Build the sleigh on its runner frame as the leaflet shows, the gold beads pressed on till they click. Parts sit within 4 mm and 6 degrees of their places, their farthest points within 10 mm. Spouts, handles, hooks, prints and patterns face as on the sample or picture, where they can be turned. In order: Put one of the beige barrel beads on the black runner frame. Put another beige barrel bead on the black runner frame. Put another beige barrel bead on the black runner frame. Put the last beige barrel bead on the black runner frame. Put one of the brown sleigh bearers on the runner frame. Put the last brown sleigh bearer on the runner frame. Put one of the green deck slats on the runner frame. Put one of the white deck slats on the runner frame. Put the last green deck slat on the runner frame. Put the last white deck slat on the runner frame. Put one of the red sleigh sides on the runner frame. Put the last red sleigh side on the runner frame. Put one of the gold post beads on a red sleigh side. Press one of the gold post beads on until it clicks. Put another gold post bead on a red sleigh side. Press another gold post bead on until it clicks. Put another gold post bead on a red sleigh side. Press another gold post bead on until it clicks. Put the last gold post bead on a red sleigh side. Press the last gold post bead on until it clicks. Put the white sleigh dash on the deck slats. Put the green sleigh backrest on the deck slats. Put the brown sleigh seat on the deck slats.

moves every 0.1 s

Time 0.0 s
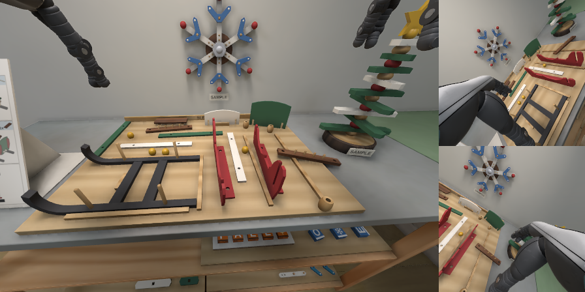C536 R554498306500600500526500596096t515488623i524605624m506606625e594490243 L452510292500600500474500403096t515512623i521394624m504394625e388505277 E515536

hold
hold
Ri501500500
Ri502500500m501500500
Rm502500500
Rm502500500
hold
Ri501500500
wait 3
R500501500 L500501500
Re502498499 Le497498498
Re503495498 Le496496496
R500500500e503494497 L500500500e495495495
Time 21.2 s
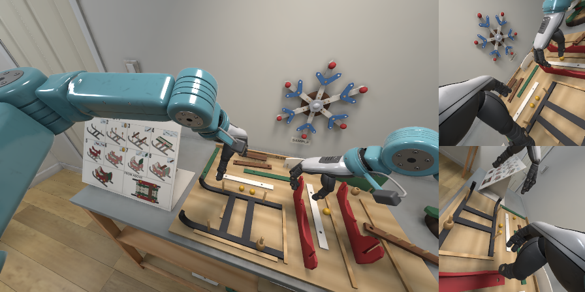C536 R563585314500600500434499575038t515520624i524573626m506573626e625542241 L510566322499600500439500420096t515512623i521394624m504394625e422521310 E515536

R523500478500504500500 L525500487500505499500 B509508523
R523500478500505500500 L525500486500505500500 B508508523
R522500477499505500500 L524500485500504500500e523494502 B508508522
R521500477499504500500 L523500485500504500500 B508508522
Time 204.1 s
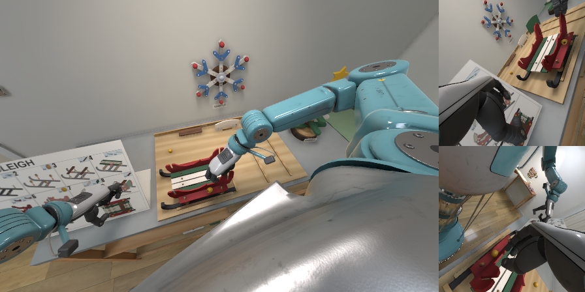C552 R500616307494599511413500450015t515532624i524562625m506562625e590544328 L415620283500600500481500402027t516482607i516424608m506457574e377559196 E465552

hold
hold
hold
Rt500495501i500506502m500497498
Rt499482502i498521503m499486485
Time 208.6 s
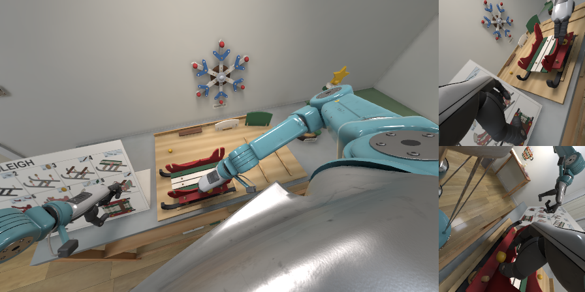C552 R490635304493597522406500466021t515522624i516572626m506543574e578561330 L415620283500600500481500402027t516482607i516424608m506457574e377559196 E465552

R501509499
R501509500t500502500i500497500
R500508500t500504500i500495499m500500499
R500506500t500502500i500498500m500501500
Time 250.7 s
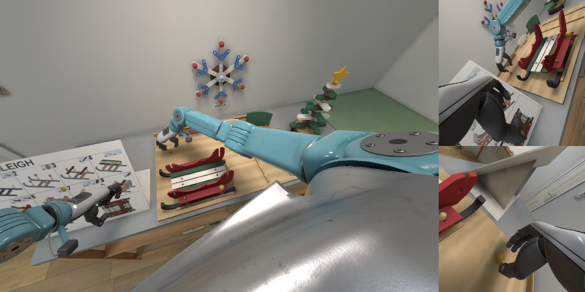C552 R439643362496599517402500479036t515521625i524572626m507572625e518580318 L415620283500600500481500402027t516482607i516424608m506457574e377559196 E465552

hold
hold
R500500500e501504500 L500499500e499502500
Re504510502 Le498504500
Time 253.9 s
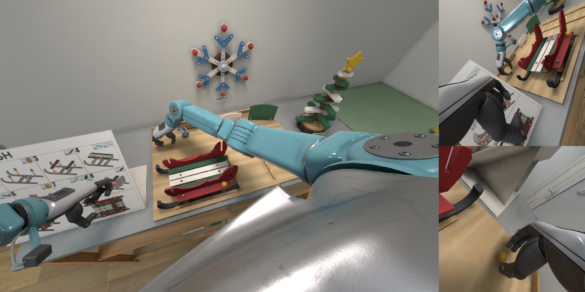C552 R437635361497599517402500480036t515521625i524572626m507572625e519580319 L417605280500600500481500402027t516482607i516424608m506457574e376553193 E465552

R499512500t500504500i500496500m500498500
R500511501i500498500m500499500
R500508500t500507499i500496499m500497500
Rt500502500i500498500m500497500
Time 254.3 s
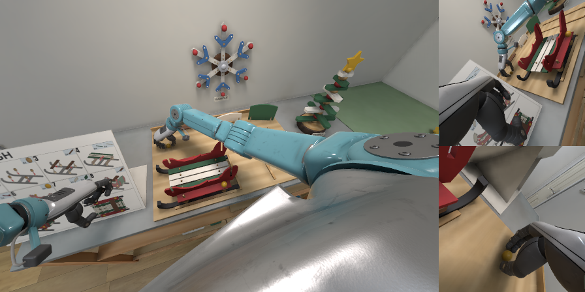C552 R437639361497599517402500481028t515527624i524568625m506570625e518580318 L417605280500600500481500402027t516482607i516424608m506457574e376553193 E465552

R500501500t500503500i500497500m500499500
Rt500501500m500499500
Rt500504500i500494500m500495500
Rt500504500
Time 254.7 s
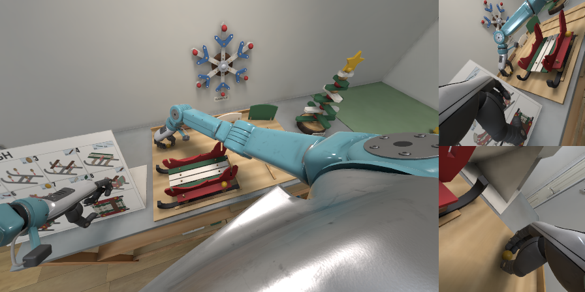C552 R437639361496599517402500481021t515529624i524564626m506566625e518580318 L417605280500600500481500402027t516482607i516424608m506457574e376553193 E465552

Rt500504500i500494500m500495500
Rt500504500i500498500m500495500
Rt500501500i500498499m499500500
Rt501505498i499496498m500499499
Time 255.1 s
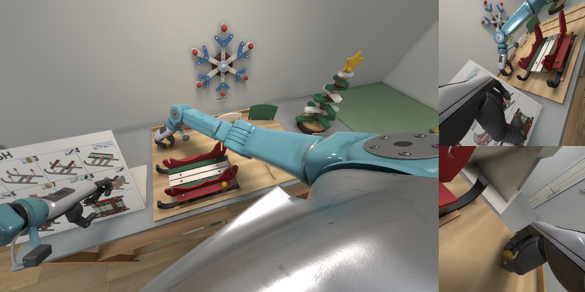C552 R437639361496599517402500481017t515530625i524562626m506563625e518580318 L417605280500600500481500402027t516482607i516424608m506457574e376553193 E465552

Rt501507498i499495499
Rm500498499
hold
hold
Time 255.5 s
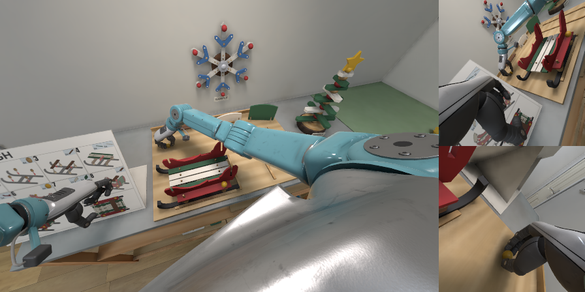C552 R437639361496599517402500480016t515531624i524562626m506562625e518580318 L417605280500600500481500402027t516482607i516424608m506457574e376553193 E465552

R500486499
R501471497
R503458493500499500500
R506452488500498500500
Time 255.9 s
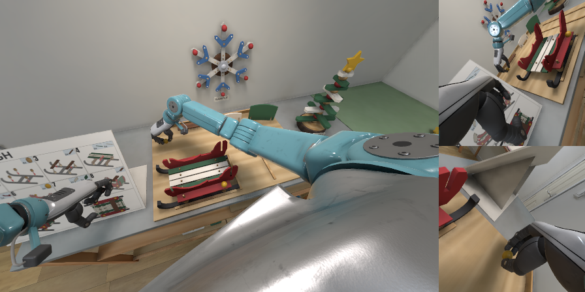C552 R438625358496598517402500480016t515531624i524562626m506562625e522580320 L417605280500600500481500402027t516482607i516424608m506457574e376553193 E465552

R510452480500497500500
R513457472500496500500
R517465464499495500500
R520473458499494500500
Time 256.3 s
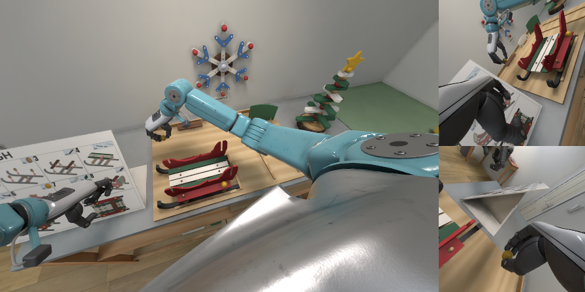C552 R444608345495598517404499473016t515531624i524562626m506562625e531581322 L417605280501600500481500402027t516482607i516424608m506457574e376553193 E465552

R522482454499494499500
R523488452499493499500
R523494451499493500500
R524498450499493500500
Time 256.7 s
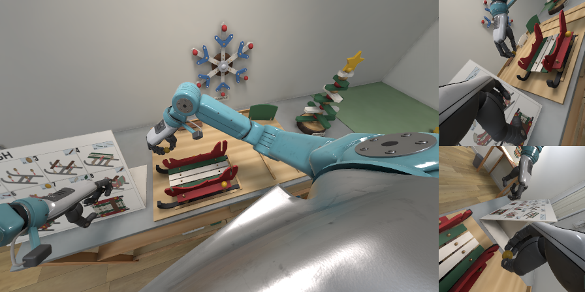C552 R454603325493598517407500464016t515531624i524562626m506562625e540586320 L417605280501600500481500402027t516482607i516424608m506457574e376553193 E465552

R524500449499492499500
R523500450499492499500
R523503451499493499500
R523508452499493499500
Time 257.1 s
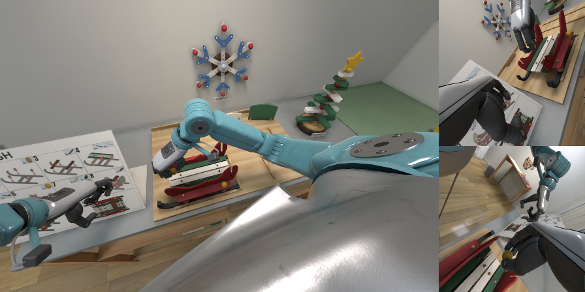C552 R464604304492598516411500455016t515531624i524562626m506562625e548591316 L417605280501600500481500402027t516482607i516424608m506457574e376553193 E465552

R518521461499494500500
R512533473500496500500
R507535486
R503529496
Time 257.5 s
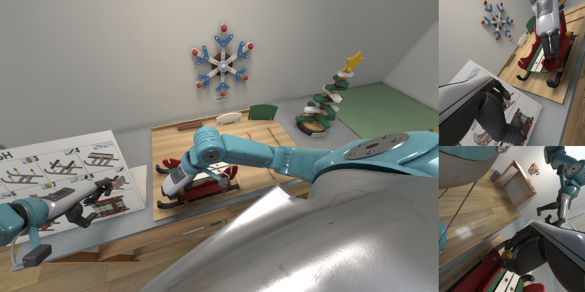C552 R469616294492598516413500450015t515531624i524562626m506561624e556596310 L417605280500600500481500402027t516482607i516424608m506457574e376553193 E465552

R500519500i499495498m500502501
hold
hold
hold
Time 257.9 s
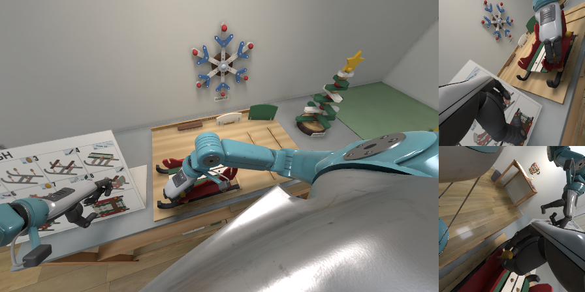C552 R469619293492598515413500450016t515532624i524562626m506562624e558597308 L417605280500600500481500402027t516482607i516424608m506457574e376553193 E465552

Rt501504499i499496499
hold
hold
R500499501500498500500
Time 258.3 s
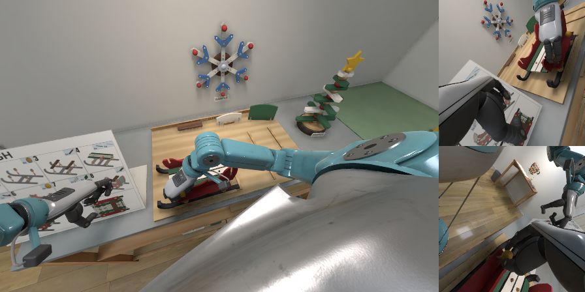C552 R469619294492598515413500450016t515531624i524562626m506562624e558597308 L417605280500600500481500402027t516482607i516424608m506457574e376553193 E465552

R500499501499496500500
R500500501499496500500
R500502501
R500504500
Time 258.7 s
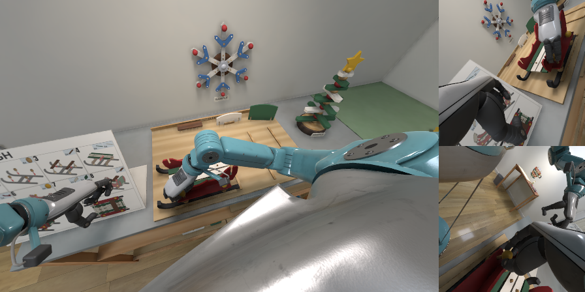C552 R469620294491599514416500446016t515531624i524562626m506562624e558597309 L417605280500600500481500402027t516482607i516424608m506457574e376553193 E465552

R500506500
R500505500
R500505500
R500505500
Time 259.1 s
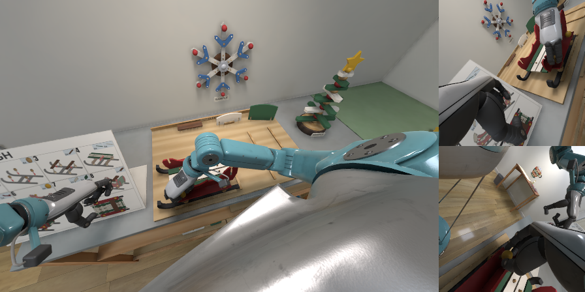C552 R469622294491599514416500446016t515531624i524562626m506562624e559597308 L417605280500600500481500402027t516482607i516424608m506457574e376553193 E465552

R500505500
R500505500
R500505500
R500504500
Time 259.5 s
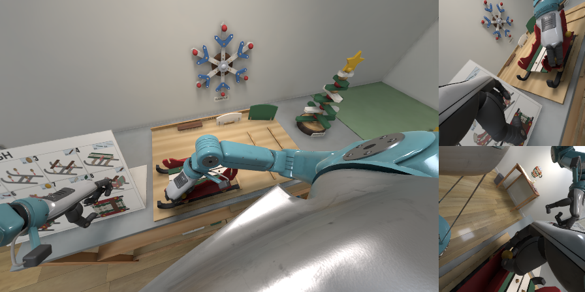C552 R469624294491599514416500446016t515531624i524562626m506562624e559597308 L417605280500600500481500402027t516482607i516424608m506457574e376553193 E465552

hold
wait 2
Rt501502499i500497499
R500501500t499500500i500499500
Rt500499500i500501500m500501500
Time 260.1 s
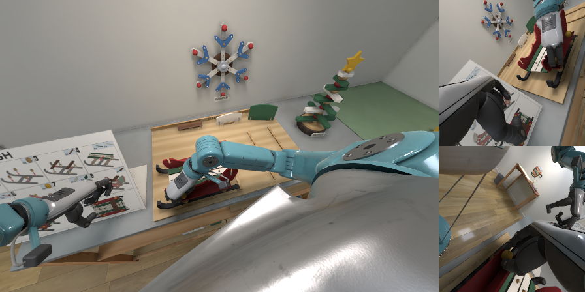C552 R468624294491599514416500446017t515531624i524562626m506562624e559597308 L417605280500600500481500402027t516482607i516424608m506457574e376553193 E465552

R500500500t500498500i500502500m500502500
R500498501t500498500i500503500m500503500
Rt500497500i500503500m500503500
R500497500t500497500m500501500
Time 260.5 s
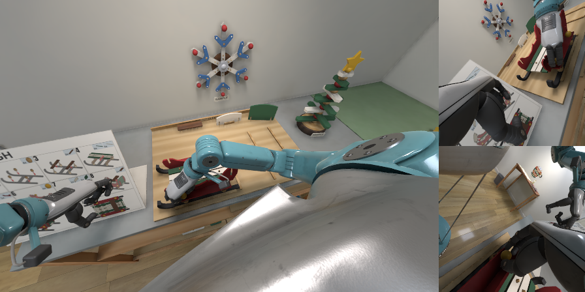C552 R469624294491599514416500446021t515529624i524565626m506565624e559597308 L417605280500600500481500402027t516482607i516424608m506457574e376553193 E465552

R500495500t500496500
R500491500499501499500t499497500
R500488500498502499500t500502500i500495499m501499501
R500489500497502498500t500504500i500493499m501497501
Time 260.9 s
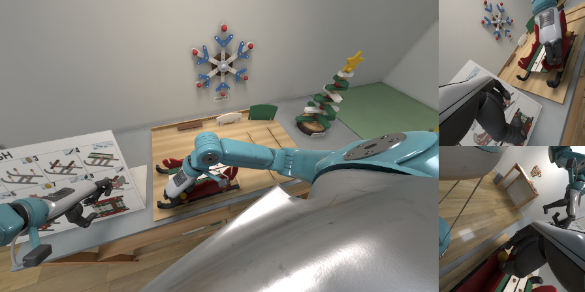C552 R469621294492599513415500448024t515526624i524565626m506565625e558597309 L417605280500600500481500402027t516482607i516424608m506457574e376553193 E465552

R500493500497502498500m500496501
R500498500t500504500i500495500m500495500
R500501500t500503500i500496500m500495500
R500502500t500503500i500496500m500495500
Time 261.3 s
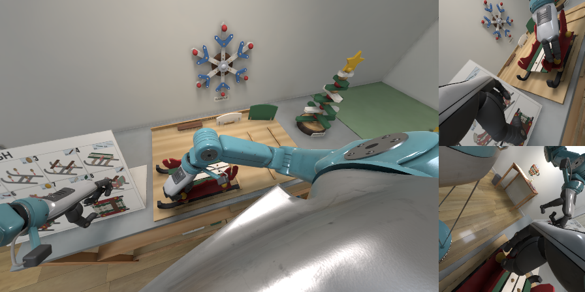C552 R469619294494599510414500449012t516532624i524558625m507560625e557596309 L417605280500600500481500402027t516482607i516424608m506457574e376553193 E465552

R500503500t499504500
R500504500
R500505500t500504500
R500507500t500502499i499499500m500498499
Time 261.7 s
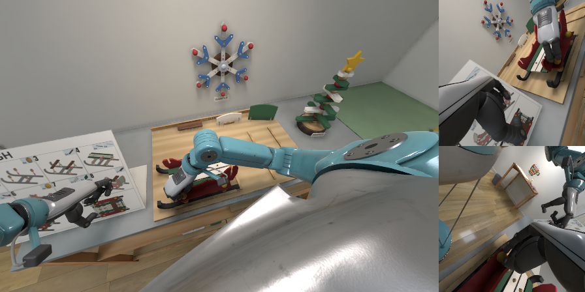C552 R469621294494599510414500449006t515536624i524555625m506556626e557597309 L417605280500600500481500402027t516482607i516424608m506457574e376553193 E465552

R500508500t501509497i499495498m500495497
R500508500t500501500i499500500m500499500
R501510500t501505499i500499499m500497499
R502512501i500499500
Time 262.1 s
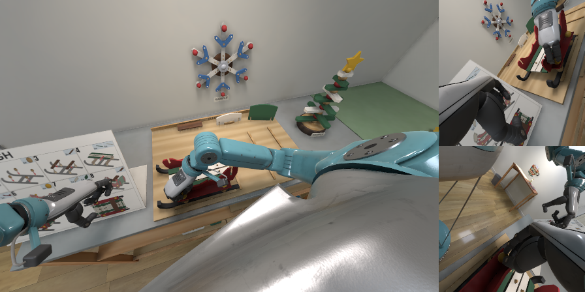C552 R468622294493599511414499449003t515537624i523554624m506555625e558597308 L417605280500600500481500402027t516482607i516424608m506457574e376553193 E465552

R502514501
hold
hold
R502506501
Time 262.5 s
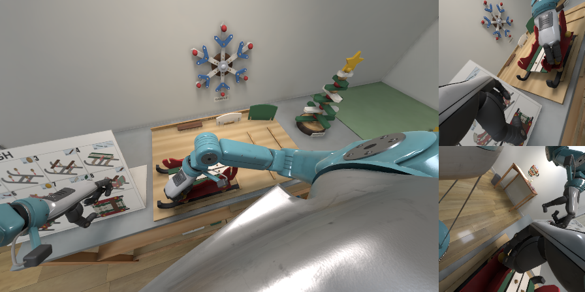C552 R468622294492599511414499449003t515536624i524554625m506555624e558597308 L417606280500600500481500402027t516482607i516424608m506457574e376554193 E465552

R502498501t501504499m500498500
R501491501t500501500m500499500
R501485500t500498500i500500499m500500499
R501484500t499496501i500502500m500502500
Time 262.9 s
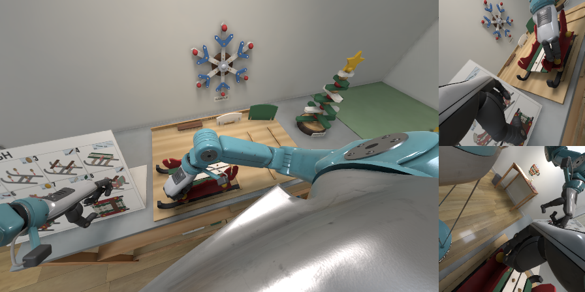C552 R469619294494599510414500449001t515538623i524553624m507555625e557596310 L417605280500600500481500402027t516482607i516424608m506457574e376553193 E465552

R500488500t500495500i500506500m500505500
R499493500i500506501m500506501
Rt500497500i500505500
Ri500503501
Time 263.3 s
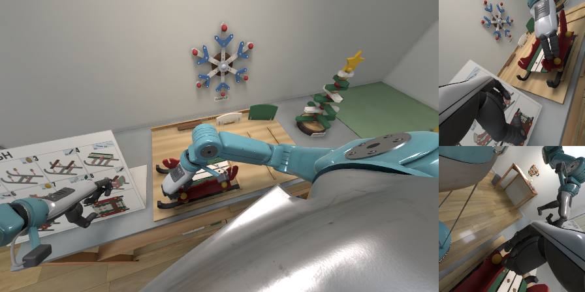C552 R469615294494599511414500449011t515533624i524559625m507560625e556595311 L417605280500600500481500402027t516482607i516424608m506457574e376553193 E465552

Rt500499501m500501500
R500498501
R500488502
R500477506499501499500t500498500i500502500m500503500
